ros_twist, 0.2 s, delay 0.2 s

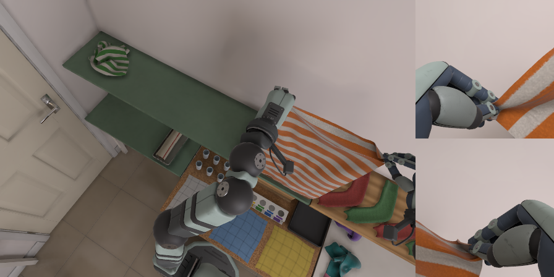R 519 -112 949, 59 67 -45, 61 -1 79, 0, tips 13 37 104, 18 41 105, 3 39 105, -10 38 102. L 521 153 968, 78 0 -62, -62 -1 -78, 0, tips 12 -39 103, 19 -42 105, 3 -37 104, -11 -38 102. Base. Camera 138 175 1431, 39 16 -91, 50 -86 6

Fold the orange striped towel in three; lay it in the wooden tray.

right_twist: {linear: {x: 0.072, y: 0.003, z: 0.000}, angular: {x: -0.02, y: -0.06, z: 0.00}}
right_gripper: {position: 0.000}
right_thumb: {thumb_x: 0.000, thumb_y: 0.000, thumb_z: 0.000}
right_index: {index_x: 0.000, index_y: 0.000, index_z: 0.000}
right_middle: {middle_x: 0.000, middle_y: 0.000, middle_z: 0.000}
right_ring: {ring_x: 0.000, ring_y: 0.000, ring_z: 0.000}
left_twist: {linear: {x: 0.073, y: 0.002, z: 0.000}, angular: {x: -0.01, y: -0.06, z: 0.00}}
left_gripper: {position: 0.000}
left_thumb: {thumb_x: 0.000, thumb_y: 0.000, thumb_z: 0.000}
left_index: {index_x: 0.000, index_y: 0.000, index_z: 0.000}
left_middle: {middle_x: 0.000, middle_y: 0.000, middle_z: 0.000}
left_ring: {ring_x: 0.000, ring_y: 0.000, ring_z: 0.000}
cmd_vel: {linear: {x: 0.000, y: 0.000}, angular: {z: 0.00}}
